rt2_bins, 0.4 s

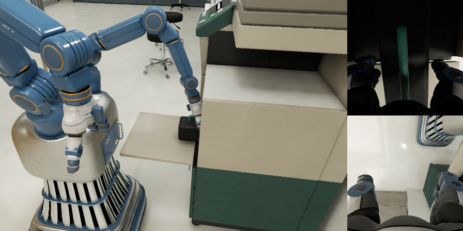R 300 -400 944, 0 0 -100, 0 100 0, 115, tips 0 -72 116, 15 70 117, -15 70 117. L 548 244 605, 32 0 -95, 1 -100 0, 99, tips 0 61 116, 15 -61 118, -15 -61 117. Camera 565 -841 1330, -12 83 -54, 99 15 1

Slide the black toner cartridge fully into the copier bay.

0 128 128 128 128 128 128 0 128 128 128 128 128 128 128 128 128 72 129 140 129 87 126 0 128 135 128 128 122 128 128 123 129
